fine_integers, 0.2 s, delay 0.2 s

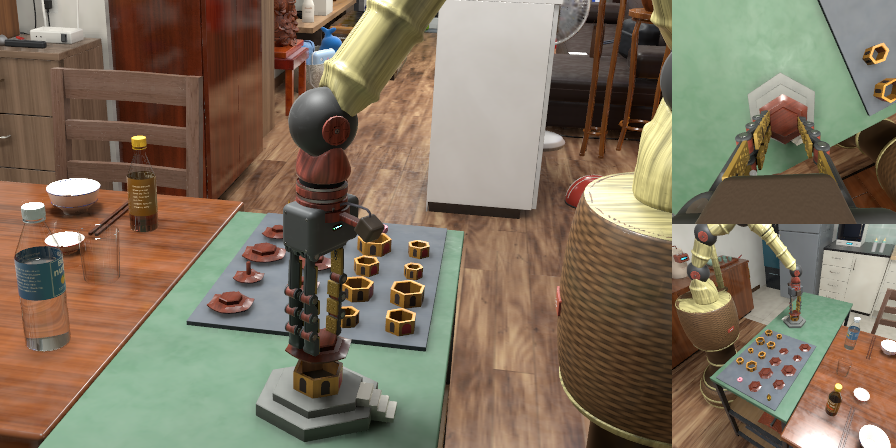R 532 333 115, 1 -1 -100, -50 -87 1, 44. Base. Camera 336 1301 649, 17 -92 -37, -98 -19 2
53232,33281,11516,30245,-8012,135,4420,0,0,0

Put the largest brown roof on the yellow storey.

53014,33753,11020,30309,-8037,58,3708,-3,3,1
